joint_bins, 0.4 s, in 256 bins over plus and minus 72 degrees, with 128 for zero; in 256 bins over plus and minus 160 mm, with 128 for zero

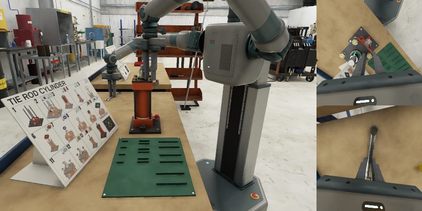R joints 103 81 -124 93 -89 68 -29, 485 -628 9, 1 0 -100, -65 76 0, 17. L joints 120 9 -108 103 -63 73 108, 511 -46 247, 0 0 -100, -41 91 0, 25. Torso joints 637. Base. Camera 962 745 430, -50 -80 -33, -85 53 1

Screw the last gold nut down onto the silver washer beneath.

128 128 128 128 128 128 128 0 128 128 128 128 127 128 131 0 128 128 128 128
